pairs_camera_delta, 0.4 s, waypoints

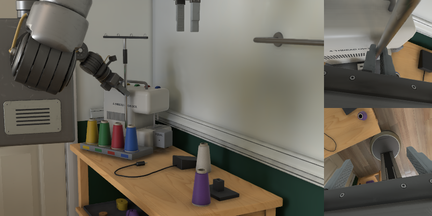R 68 -217 1293, 0 99 17, 27 16 -95, 110. L -154 -64 2048, 62 56 55, 59 13 -80, 10. Base. Camera 544, 0 -99 -17

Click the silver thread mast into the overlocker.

R: position x=+0 y=+0 z=+0 | L: position x=-26 y=+23 z=+31 rotation rx=+0.0 ry=-1.5 rz=-0.3 grip=-10
